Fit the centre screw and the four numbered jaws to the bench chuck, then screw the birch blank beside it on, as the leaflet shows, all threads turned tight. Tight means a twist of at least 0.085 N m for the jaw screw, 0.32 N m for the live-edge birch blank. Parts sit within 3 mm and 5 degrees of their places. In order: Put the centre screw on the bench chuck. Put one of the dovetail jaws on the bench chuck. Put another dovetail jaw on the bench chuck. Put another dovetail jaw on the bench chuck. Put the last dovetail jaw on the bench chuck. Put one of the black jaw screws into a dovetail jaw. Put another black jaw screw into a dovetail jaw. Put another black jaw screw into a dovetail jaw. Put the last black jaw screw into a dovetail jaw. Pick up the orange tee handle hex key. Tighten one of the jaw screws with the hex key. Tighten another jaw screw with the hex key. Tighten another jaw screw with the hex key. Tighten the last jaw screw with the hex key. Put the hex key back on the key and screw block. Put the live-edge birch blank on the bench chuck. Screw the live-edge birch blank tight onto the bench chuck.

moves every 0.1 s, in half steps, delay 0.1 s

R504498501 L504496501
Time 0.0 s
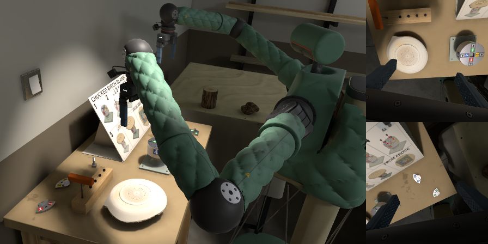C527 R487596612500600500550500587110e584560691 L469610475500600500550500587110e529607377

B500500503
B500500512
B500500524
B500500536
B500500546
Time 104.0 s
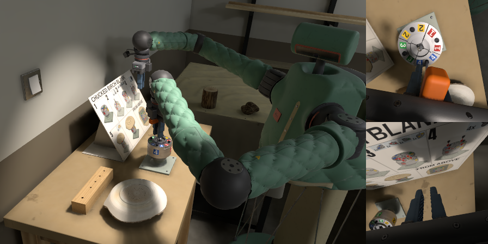C527 R460624586500600500524500597014e532586689 L487642507500600500558500419019e535602391

L502496498500608502500
L502496498500606500500e495512507
L502496498500608500500
L502496498500608502500e495512507
L502496498500610502500
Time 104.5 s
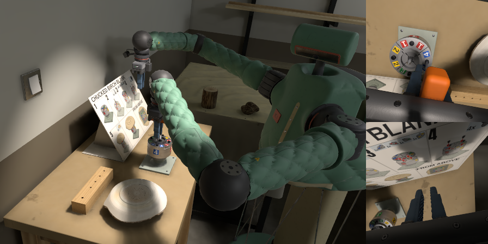C527 R460624586500600500524500597014e532586689 L487642507500600500460500408019e535604392

L502496498500606500500e495510507
L502492498500560500500
L502486498500504500500
L502482498500452500500
L502482498500414500500e497490504
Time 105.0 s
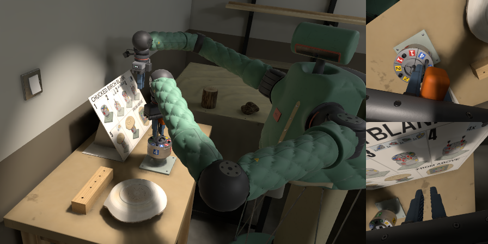C527 R460624586500600500524500597014e532586689 L487641507500600500421500439019e535604392

L504488499502400500500e497492506
L502490498500396500500e497494504
L502490498500396500500e497492504
L504494499500394500500e497496504
L502492498500396500500
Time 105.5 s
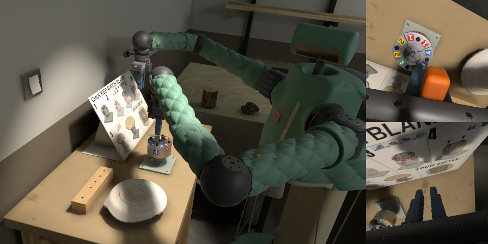C527 R460624586500600500524500597014e532586689 L487638507500600500504500400019e535601392

L502496498500394500500
L504496499500396500500e497496504
L504496499500394500500
L502496498500396500500e497496504
L502496498500394500500
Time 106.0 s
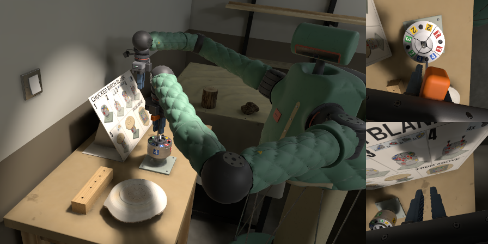C527 R460624586500600500524500597014e532586689 L487638507500600500587500450019e535598392

L502496498500394500500e497490506
L504498499502396500500
L504496499502394500500
L502496498500394500500e497494504
L502496498500396500500
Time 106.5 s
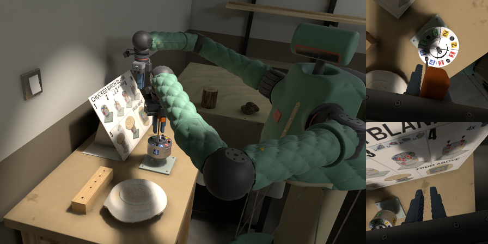C527 R460624586500600500525500597014e532586689 L487638507500600500589500546019e536595391

L502496500500392500500
L502498498500394500500e497492506
L502498498500394500500
L502496498502396500500
L502496498502396500500e497494506
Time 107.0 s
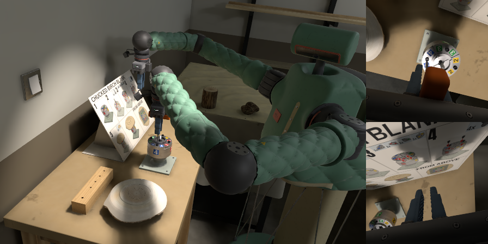C527 R460624586500600500524500597014e532586689 L487638508500600500507500600019e536591391

L502496498500396500500
L502496498500396500500e497488508
L502498498502392500500
L502496498502392500500e499490504
L502496498500414500500
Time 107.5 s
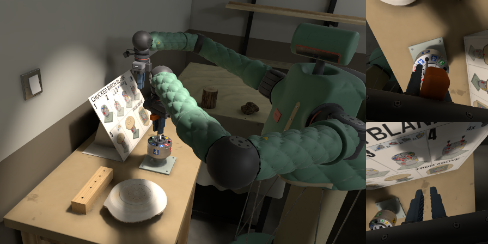C527 R460624586500600500524500597014e532586689 L487638508500600500419500559019e537587391

L504496499500458500500
hold
hold
hold
L502506498500498500500
L502514498500496500500
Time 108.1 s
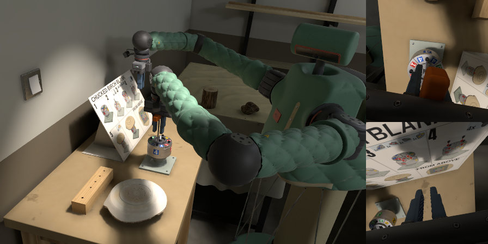C527 R460624586500600500524500597014e532586689 L487638508500600500406500534019e537585391

L502516498
L502512498500504500500
L502506498500520500500
L502500500500540502500
L504496499500566502500e492512509
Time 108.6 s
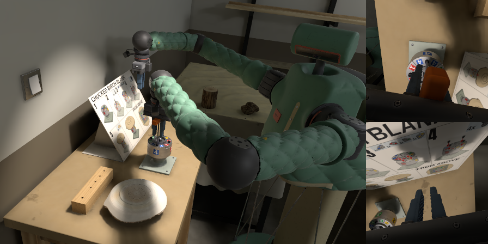C527 R460624586500600500524500597014e532586689 L487642507500600500408500539019e537588391

L504496499500588500500
L502496498500600500500
L502496498500602500500e493518507
L504496499500598500500
L504496499500598500500
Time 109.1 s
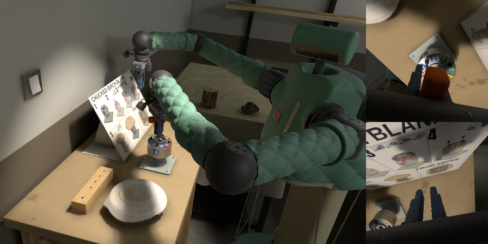C527 R460624586500600500524500597014e532586689 L487642508500600500466500594019e536591391

L504496499500602500500e492518509
L504496499500602500500
L504496499500600500500e492518509
L502496498500602498500
L502496498500602500500e495514505
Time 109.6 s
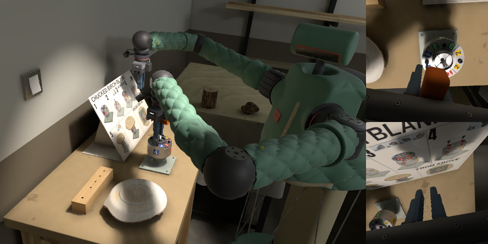C527 R460624586500600500524500597014e532586689 L487642508499600500557500582019e536594391

L503496496500600500500
L503496496500600500500
L502496498498602500500e493514507
L502496498500604502500
L502496498500598502500e495510505
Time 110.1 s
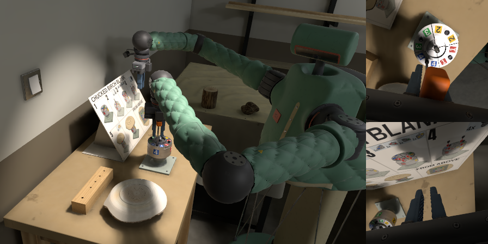C527 R460624586500600500525500597014e532586689 L487642508500600500600500500019e536597391

L503496496500576502500
L503496496500554500500
L503496496500530500500
hold
hold
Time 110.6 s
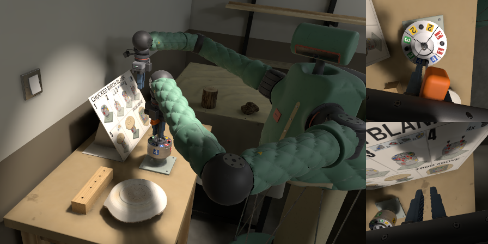C527 R460624586500600500525500597014e532586689 L487642507500600501581500442019e536599391

L502490498500486500500
L502482498498466500500
L502472500498436500500e494482509
L504472501500412500500e497482506
L508480501500398500500e497486506
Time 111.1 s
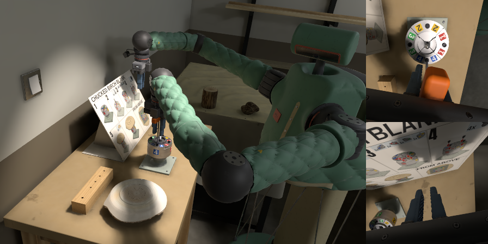C527 R460624586500600500524500597014e532586689 L487639507500600500593500464019e535596392

L511492504500396500500e497492504
L515498507500396500500e497490506
L521498510500396500500
L524496512502398500500
L526496513502398500500
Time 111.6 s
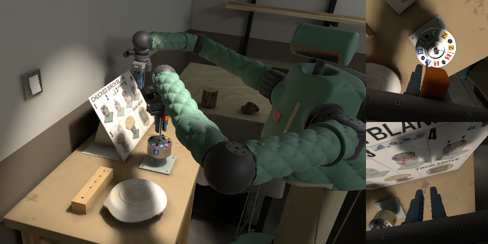C527 R460624586500600500524500597014e532586689 L490637509500600500581500558019e536591392

L526496513500398500500e494488509
L526496515500398500500e494482511
L524498512500400500500e494486513
L523498510502398500500e496488510
L517496509502398500500e497488508
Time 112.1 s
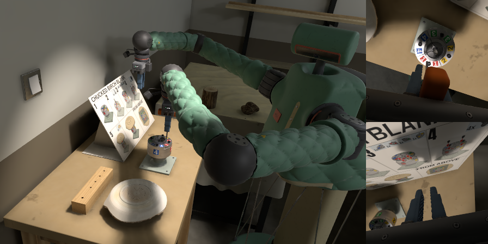C527 R460624586500600500524500597014e532586689 L496637513500600500498500600019e535586393

L511496504502398498500e496490510
L506496501500400498500e496490510
L502496498500438500500
L502498498500478502500
hold
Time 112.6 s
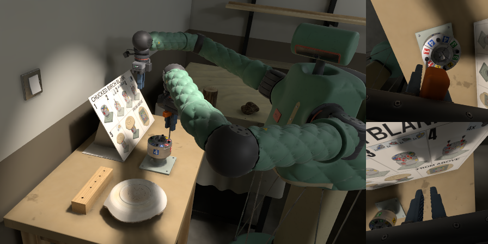C527 R460624586500600500524500597014e532586689 L498637515500600500424500565019e536582394

hold
L504506499500498500500
L504514499
L502516498
L502512498500504500500
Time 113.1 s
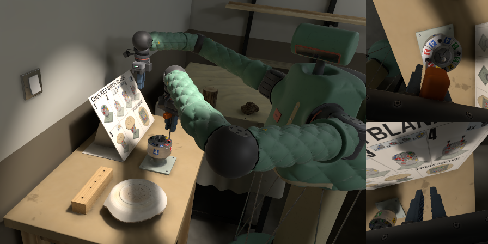C527 R460624586500600500524500597014e532586689 L499639515500600500422500563019e536583394

L502506498500520500500
L502500498502540500500
L504496499502570500500e495516503
L504496499500596500500
L504496499500606500500
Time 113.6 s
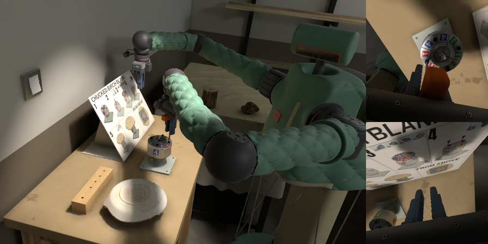C527 R460624586500600500524500597014e532586689 L499641515500600500446499584019e536586394

L504496499500608500500e493524505
L504496499500612500500
L504496499500610500500
L504496499500610500500e493524507
L502496498500610500500
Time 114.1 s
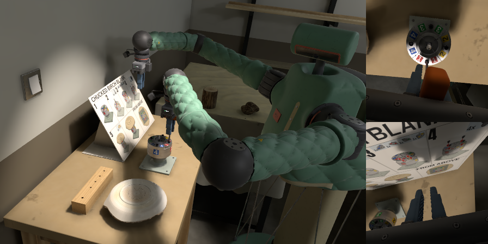C527 R460624586500600500524500597014e532586689 L499641515499600500544500590019e535591394

L502496498500608500500e495518503
L502496498500610500500
L502496498500608500500
L502496498500610500500e495518503
L502496498500608502500
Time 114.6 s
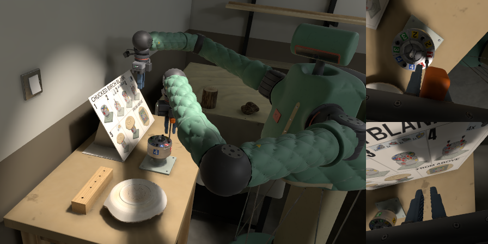C527 R460624586500600500524500597014e532586689 L499641515500600500600500506019e534595394

L502496498500608502500
L502496498500610502500e495516503
L502496498500608500500
L502496498500608500500
L502496498500610502500e495518507
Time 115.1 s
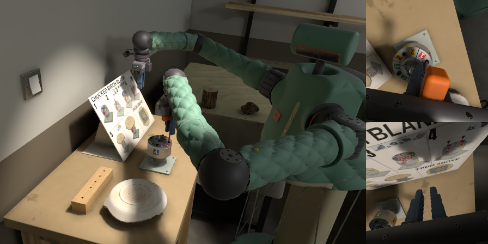C527 R460624586500600500524500597014e532586689 L499641515500600500556500417019e534598394

L502496498500608500500
L502496498500610500500e495516507
L502496498500608500500
L502496498502608502500e497516504
L502496498502608500500
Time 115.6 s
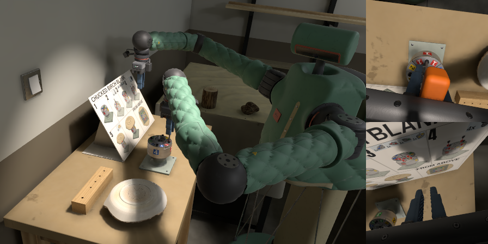C527 R460624586500600500524500597014e532586689 L499641515500600500456500410019e533601395

L502496498500598500500
L502490498
L502484498500496500500e497496504
L502482498500444500500e497488506
L502486498500410500500e497488506
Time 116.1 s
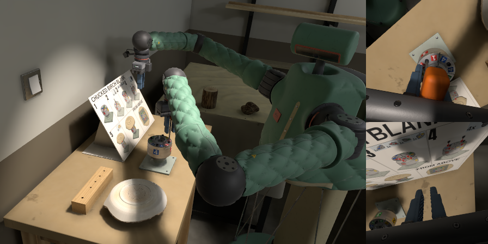C527 R460624586500600500524500597014e532586689 L498640515500600500413500451019e533602395

L502488498500396500500e500486500
L502490498500394500500
L504492499500396500500
L502488498500396502500
L502494498500396500500e500488500
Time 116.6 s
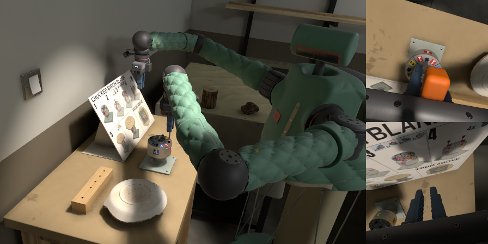C527 R460624586500600500525500597014e532586689 L498638515500600500489500401019e533598394

L504496499500394500500
L504496499500394500500
L502498498500394500500
L502496498500394500500e500488500
L504496499500396500500
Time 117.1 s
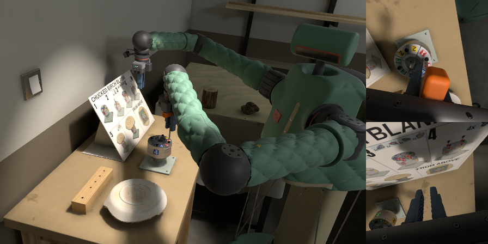C527 R460624586500600500524500597014e532586689 L499637514500600500578500437019e534594394

L504496499500396500500
L502498498500394500500e500488500
L502496498500394500500
L502496498500394500500
L504498499500394500500
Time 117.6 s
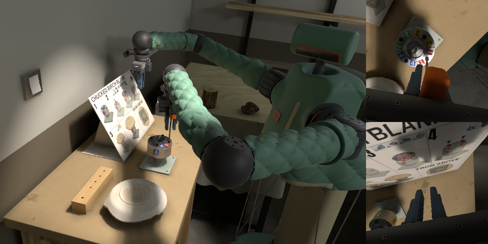C527 R460624586500600500524500597014e532586689 L499637514500600500595500531019e535589394

L502496498500396500500e499488504
L502496500502392500500
L502496500502388500500e499486506
L504498499500392500500
L502496498500392500500e499484508
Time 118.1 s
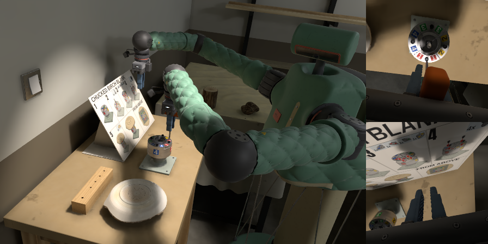C527 R460624586500600500524500597014e532586689 L499637515500600500521500598019e536584394

L502496498500388500500
L502496498500390500500
L502496498500392500500e501480504
L502496498500400500500
L502496498500436500500
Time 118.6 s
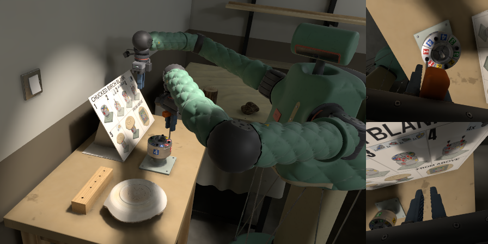C527 R460624586500600500524500597014e532586689 L499637515500600500426500568019e537578394

L502498498500476502500
hold
hold
L502506498
L504514499500498500500
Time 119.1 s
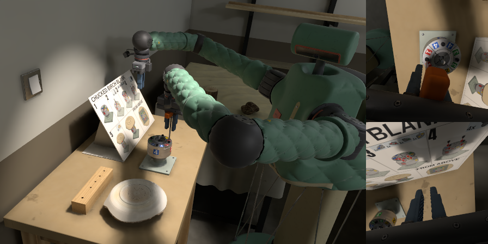C527 R460624586500600500524500597014e532586689 L498637515500600500410500543019e537576394

L504516499
L502512498502504500500
L502504498502520500500
L502498498500540500500
L504498499500570500500e490520508
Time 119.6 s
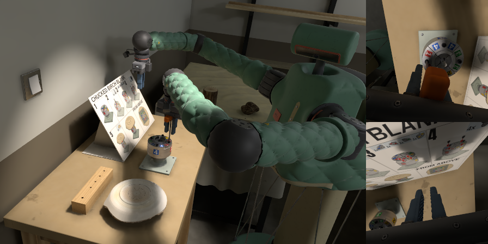C527 R460624586500600500524500597014e532586689 L499641515500600501413500548019e537579394

L504498499500596500500
L504498499500608500500e491526505
L504498499500608500500
L504498499500608500500
L504498499500608500500e493524503
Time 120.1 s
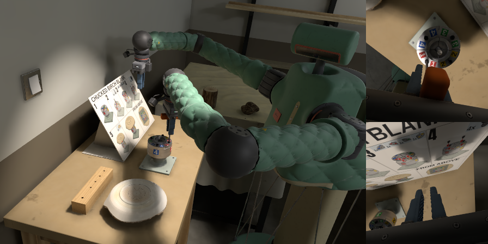C527 R460624586500600500524500597014e532586689 L499641515500600500480500598019e536583394

L504498499500606500500
L504498499500610500500
L502498498500608500500e493526503
L502498498500608500500
L502498498498608500500
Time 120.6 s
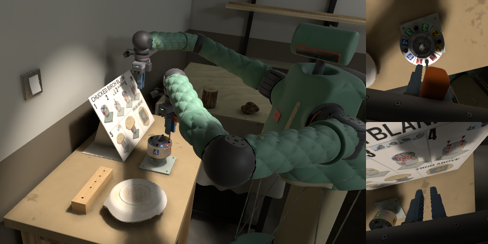C527 R460624586500600500524500597014e532586689 L499641515500600501575500566019e535588393

L502498498498610500500e493518505
L503498496500612500500
L503498496500610500500
L503498496500610500500e493524507
L502498498500608500500
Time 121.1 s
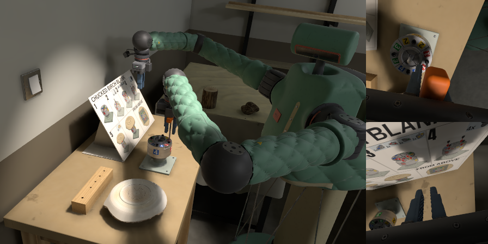C527 R460624586500600500525500597014e532586689 L499641515500600500595500469019e534593394

L502498498500608502500e495516505
L502498498500606502500
L502498498500610500500
L502498498500610500500e495518503
L502498498500610502500
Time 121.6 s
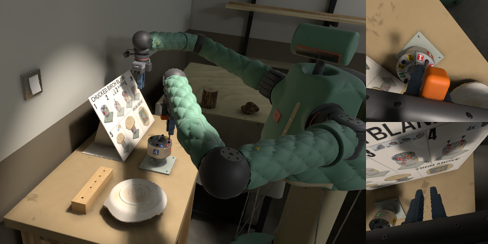C527 R460624586500600500524500597014e532586689 L499641515500600500522500402019e534597394

L502498498500610502500
L502498498500610500500e495516507
L502498498500608500500
L502498498500606500500
L502492498500564500500
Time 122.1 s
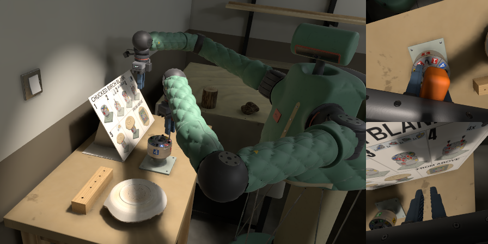C527 R460624586500600500524500597014e532586689 L499641515500600500427500432019e533600394

L502488498500508500500e497496504
L502482498500452500500e497488506
L502482498500414502500e497486506
L504486499500398502500e500486500
L502490498500394500500e500488500
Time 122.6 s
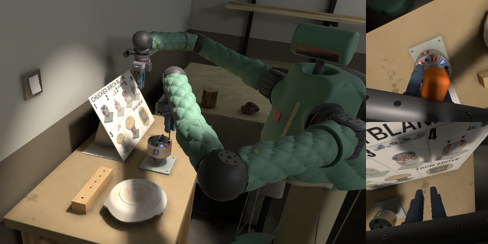C527 R460624586500600500524500597014e532586689 L498639515500600500432500427019e533598394

L502492498500396500500e497494504
L502492498500396500500e497492506
L504494499502394500500e499492504
L502494498502394500500
L502494498500394500500e500486502
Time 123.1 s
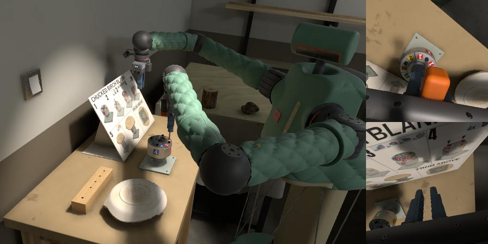C527 R460624586500600500524500597014e532586689 L499638515500600500525500403019e534594394

L504498499500394500500
L504498499500394500500
L502496498500396500500e500488502
L502496498500394500500
L504496499500396500500
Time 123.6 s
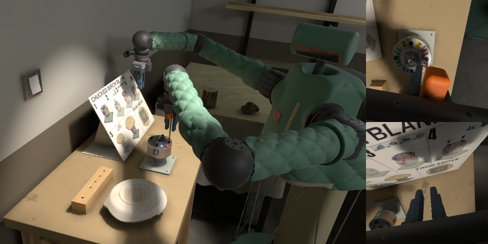C527 R460624586500600500525500597014e532586689 L499638514500600500595500470019e535589394

L504496499500396500500e500488502
L502496498502394500500
L502496498502392500500
L502498498500392498500e499484504
L502496500500390498500
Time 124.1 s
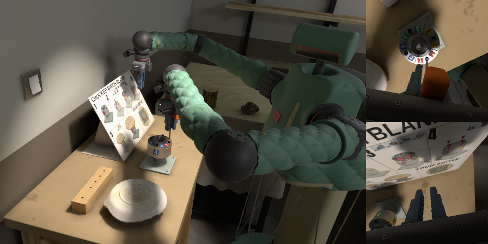C527 R460624586500600500524500597014e532586689 L499638514500600500576500565019e536585394

L502496500500390500500
L504498499500392500500e499488506
L502496498500388500500
L502496498500390500500e501478506
L502498498500388500500
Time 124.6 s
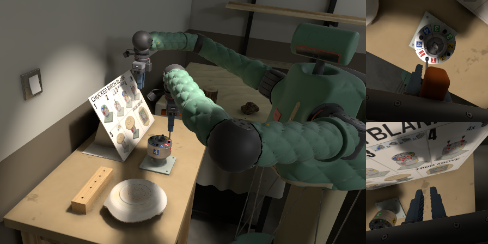C527 R460624586500600500524500597014e532586689 L499637515500600500482500598019e537578394

L502496498500390502500
L502496498500394500500e499486508
L502496498502434500500
L502496498502478500500
L502498498500496500500
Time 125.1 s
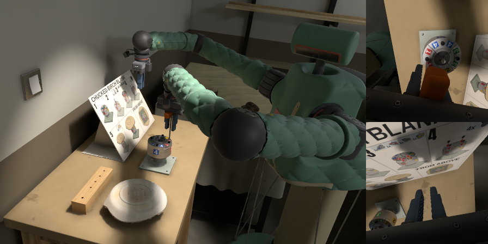C527 R460624586500600500524500597014e532586689 L499637515500600500411500545019e538572395

hold
hold
L504504499500498500500
L504514499500496500500
L502516498
